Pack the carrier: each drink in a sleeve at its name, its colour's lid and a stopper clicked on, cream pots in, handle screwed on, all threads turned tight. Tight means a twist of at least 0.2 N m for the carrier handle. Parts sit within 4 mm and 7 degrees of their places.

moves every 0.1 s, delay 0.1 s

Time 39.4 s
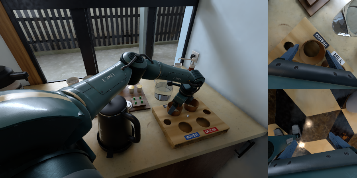C537 R574736179500600500572500431110e578606166 L553624373481597517564500577091e497546340 E544537

hold
L500492500
L499484500e497486502
L496477501e495483505
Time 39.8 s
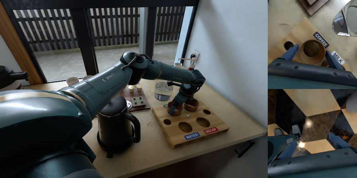C537 R574736179500600500572500431110e578606166 L553621373481597517564500577091e496543341 E544537

L490475503500500501503
L477478507
L463483511500501500500
L450491515
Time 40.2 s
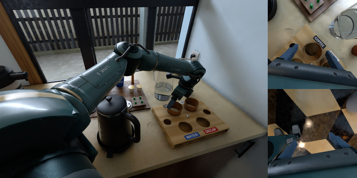C537 R574736179500600500572500431110e578606166 L547612375480597517564500576094e486536345 E544537

L446496516501501501500
L444500516501502502500
L444501516
L444501517500502501500
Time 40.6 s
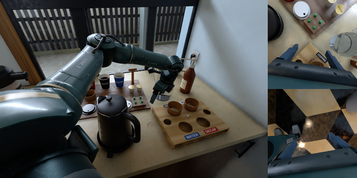C537 R574736179500600500572500431110e578606166 L521611382480596518566500575094e464534349 E544537

L444501517501502501500
L444502516501502502500e455498495
L444502516501502502500e458499493
L445501517
